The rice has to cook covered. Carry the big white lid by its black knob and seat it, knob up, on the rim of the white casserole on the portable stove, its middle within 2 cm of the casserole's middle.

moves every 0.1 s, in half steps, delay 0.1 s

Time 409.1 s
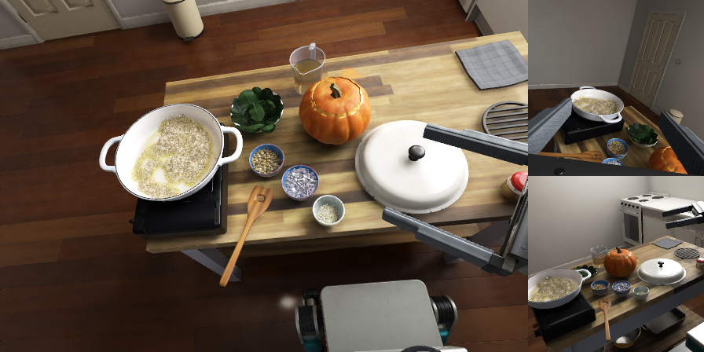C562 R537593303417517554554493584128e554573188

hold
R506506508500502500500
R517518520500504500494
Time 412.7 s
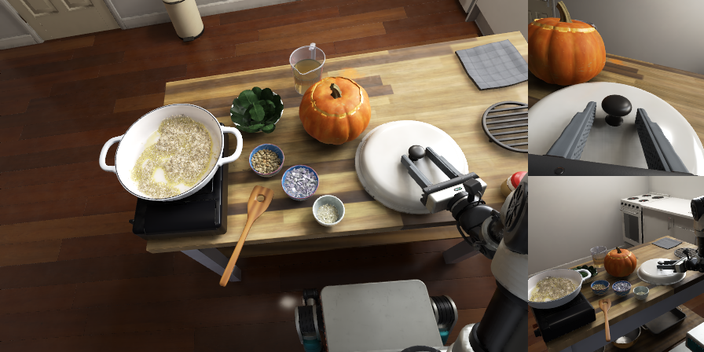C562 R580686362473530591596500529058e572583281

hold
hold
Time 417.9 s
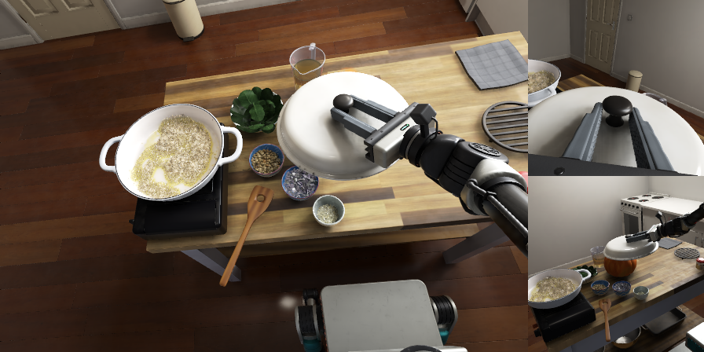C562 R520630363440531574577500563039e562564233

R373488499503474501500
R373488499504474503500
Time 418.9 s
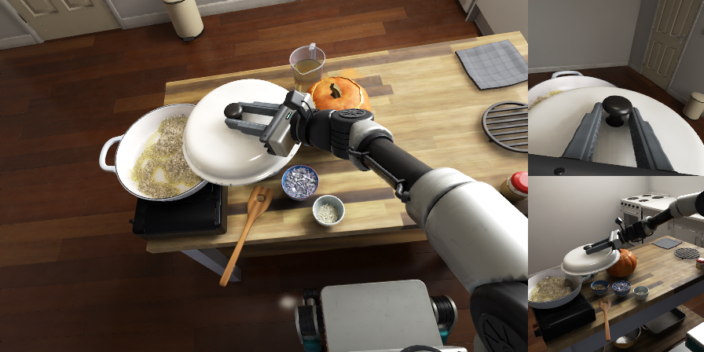C562 R460630363416532544546499589039e549570257

R373490503502482504500
R374492501503482505500
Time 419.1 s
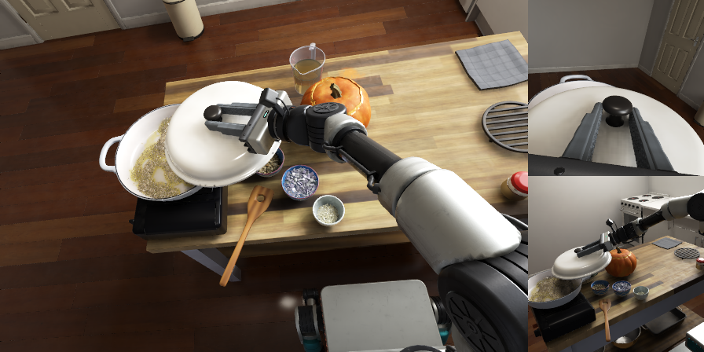C562 R448631363414532539541499591039e545573262

R374496501503484505500
R378500501503486505500
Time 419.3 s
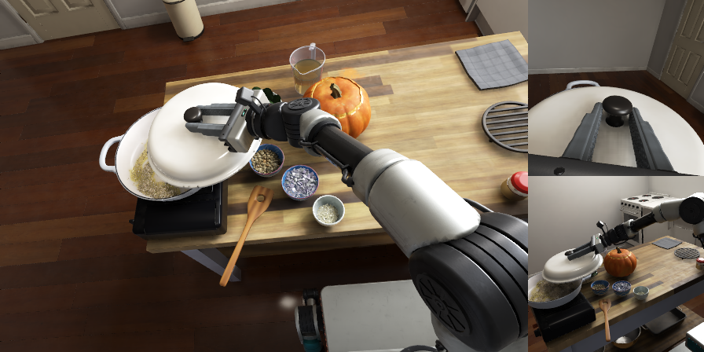C562 R433632363411532533535499594039e540577267

R387502500502490504500
R406506502502494504500
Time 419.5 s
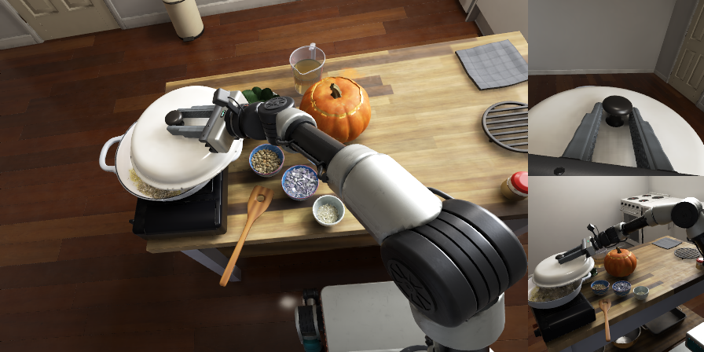C562 R425633363410532530532499595039e535581272

R427512502
R449514502
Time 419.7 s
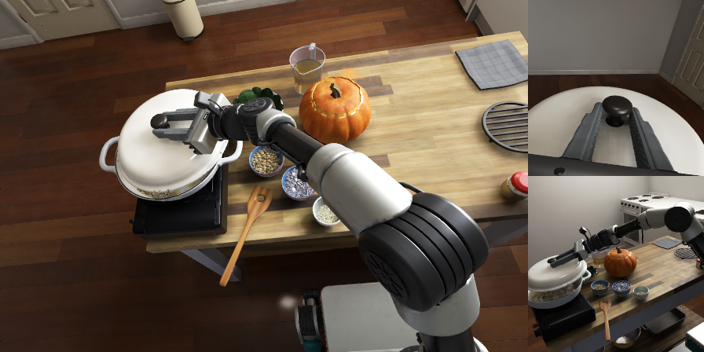C562 R416636363410532529531499595039e531584275

R471512501
R488506499
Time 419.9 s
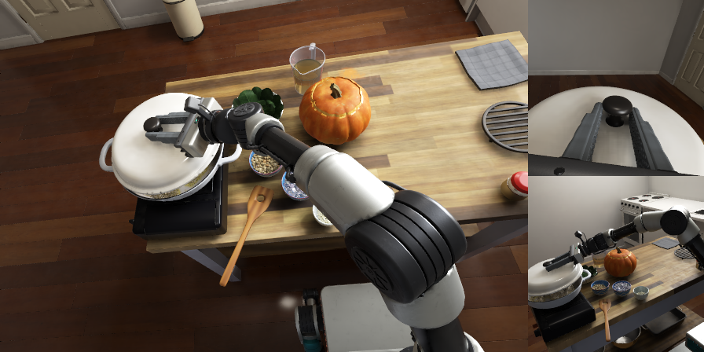C562 R413638363410532529531499595039e529586276

hold
hold
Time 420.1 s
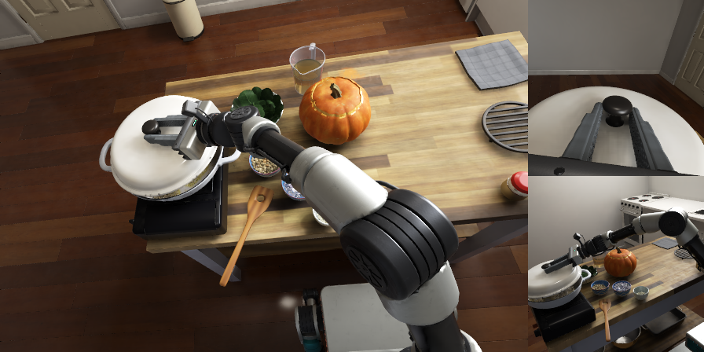C562 R413639363410532529531499595039e528587277

hold
hold
hold
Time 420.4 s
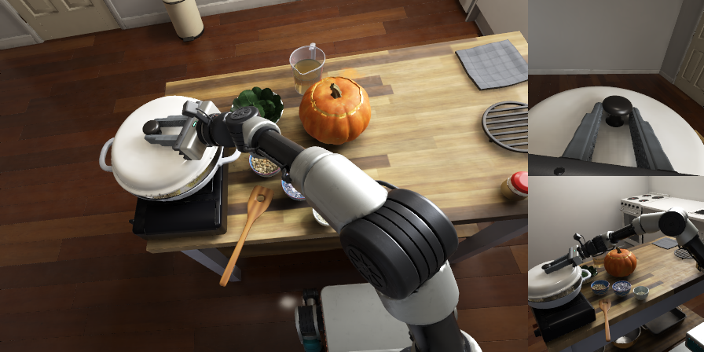C562 R413639363410532530531499595039e528587277

R502486499501500506500
hold
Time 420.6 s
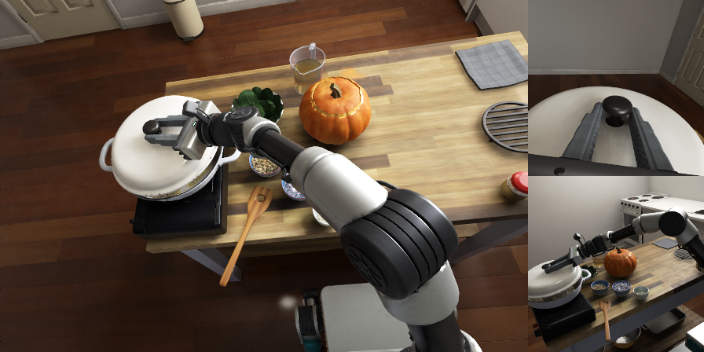C562 R413639363410532530531499595039e528587277

R502490499
R502494499
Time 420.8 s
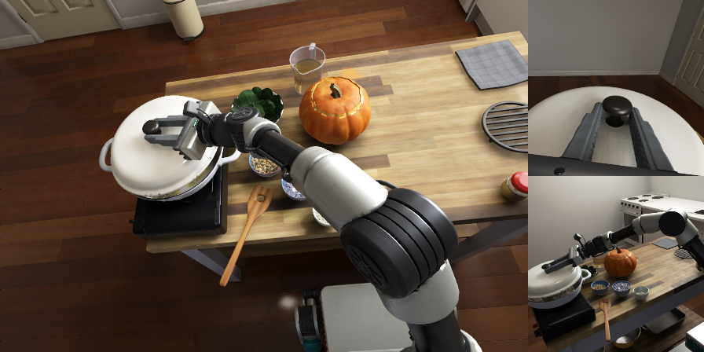C562 R413640364410531530531500595039e528587277

R499496498
R499500498
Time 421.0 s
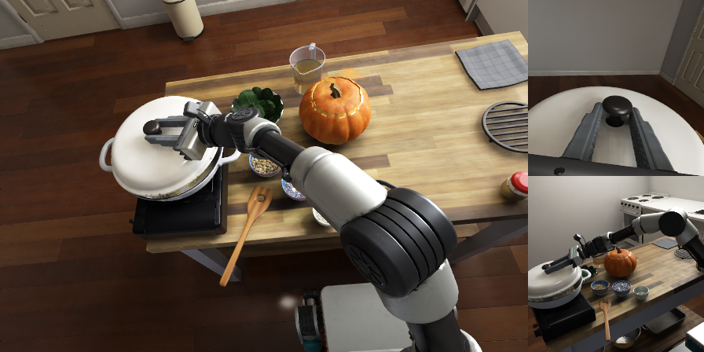C562 R413641364410531530531500595039e528587277

R503500496
R505502497
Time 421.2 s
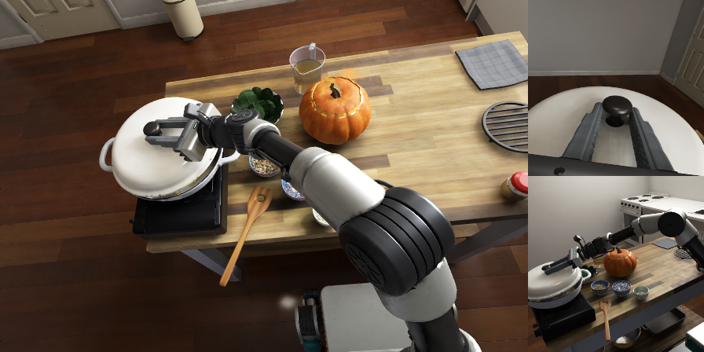C562 R413642363410531530531500595039e528588278

R508500498
R507502496
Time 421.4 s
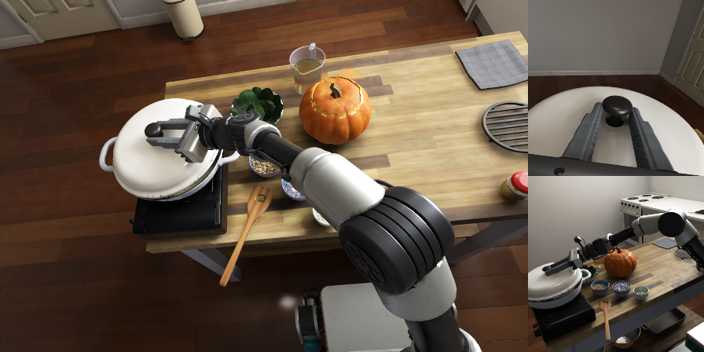C562 R413643364410531530531500595039e528588278

R509504495
R509506495
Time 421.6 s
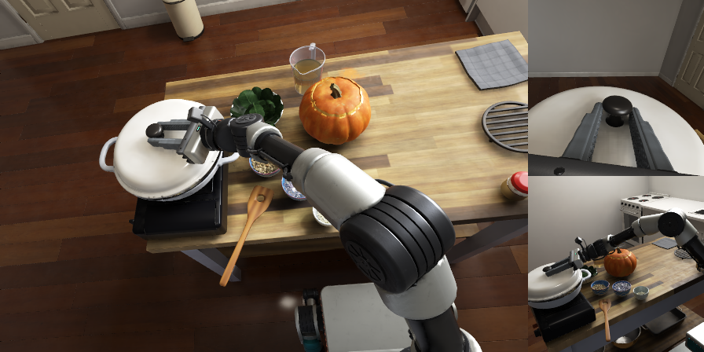C562 R413644363409529530531499595039e529588279

R507506496
R505508497
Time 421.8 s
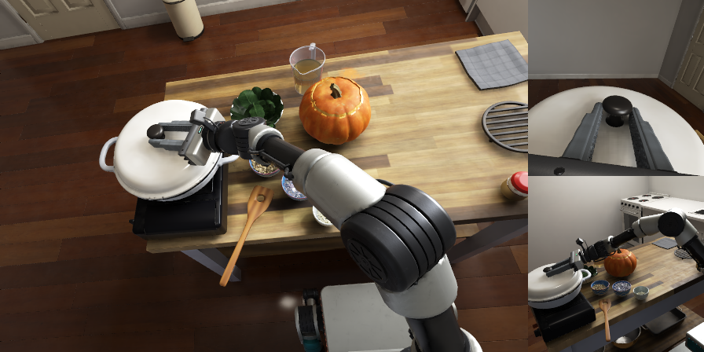C562 R414644363409528530531500595039e529588279

R505506497
hold
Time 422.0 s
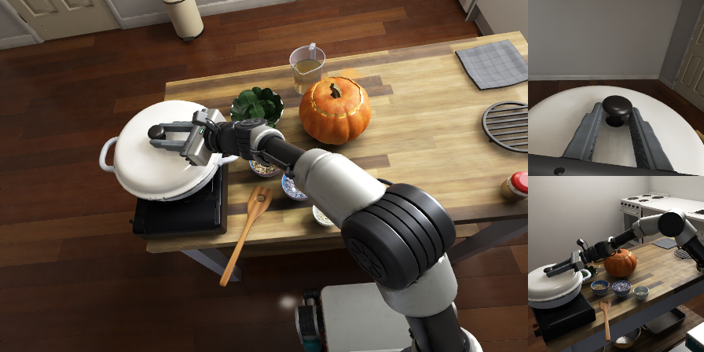C562 R414645363408527530531500595039e529589280

hold
hold
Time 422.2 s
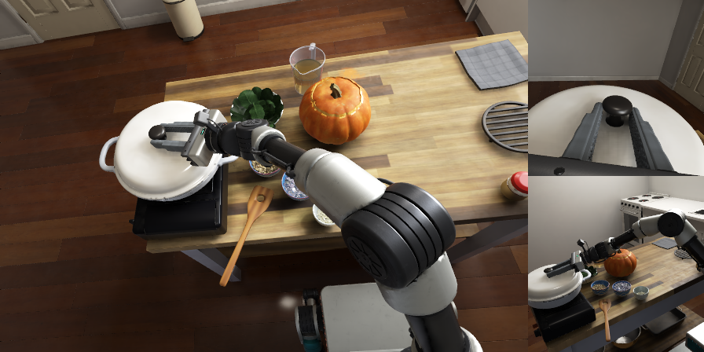C562 R414645363408527530531500595039e529589280

hold
R500496496
R497496495
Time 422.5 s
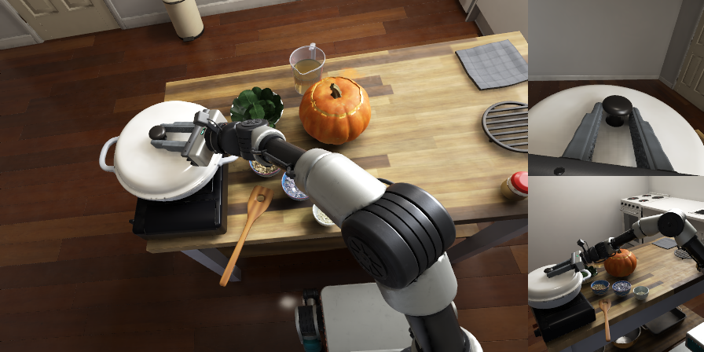C562 R414645363408527530531500595039e529589280

R496494497498500496500
R496494497500500500500
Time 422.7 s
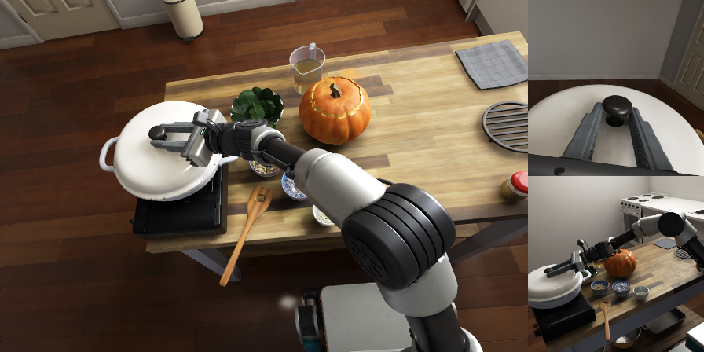C562 R414645363409528530531500595039e529589279

R499494498501498502500e492502497
R502494499502500504500e493502499
